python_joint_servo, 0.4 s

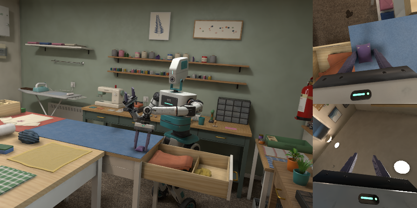R joints 19 22 -12 120 132 -16 140, 504 -107 500, 49 57 66, -85 12 52, 60. L joints 93 31 -96 69 77 -80 69, 644 258 164, 27 15 -95, 49 -87 0, 68. Torso joints 299. Base. Camera 1539 1365 724, -66 -73 -17, -75 66 8
right.servo_j([0.336, 0.382, -0.201, 2.097, 2.302, -0.285, 2.437])
right.gripper.move(0.060)
left.servo_j([1.627, 0.547, -1.674, 1.210, 1.346, -1.401, 1.197])
left.gripper.move(0.068)
torso.move(0.299)
base.move(0.000, 0.000, 0.000)

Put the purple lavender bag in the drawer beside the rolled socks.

left.gripper.move(0.064)
